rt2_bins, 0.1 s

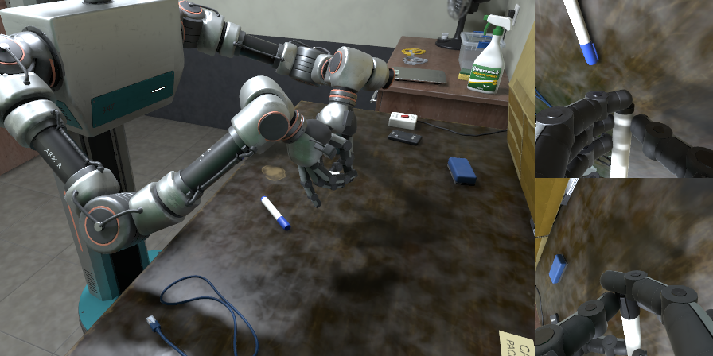R 663 38 921, 51 49 -70, -23 -71 -67, 12, tips 0 -12 144, 23 -9 141, 0 18 147, -23 77 145. L 600 102 880, 7 -49 -87, 71 63 -31, 11, tips 0 14 144, 23 -3 144, 0 -15 147, -23 -15 147. Base. Camera 909 -650 1340, -45 73 -52, 85 53 1

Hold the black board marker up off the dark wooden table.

0 126 129 128 128 128 128 255 128 128 128 128 127 128 128 128 128 128 128 128 128 128 128 128 128 128 255 128 128 128 128 128 128 128 128 128 128 128 128 128 128 128
